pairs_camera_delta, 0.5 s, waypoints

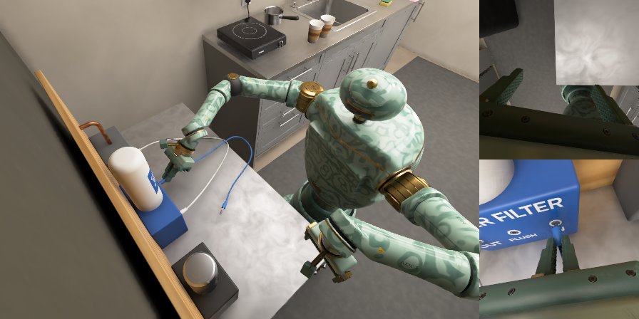R -273 67 922, -55 78 29, -64 -62 45, 10. L 219 258 651, 8 55 83, -45 -72 53, 110. Base. Camera 869, 2 -60 -80

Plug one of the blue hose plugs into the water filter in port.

R: position x=-15 y=+9 z=-7 rotation rx=-0.4 ry=-0.6 rz=+0.4 grip=-10 | L: position x=-2 y=+2 z=+0 rotation rx=+0.1 ry=+0.1 rz=-0.1 | base forward=+0 left=+0 turn_left=+0.0
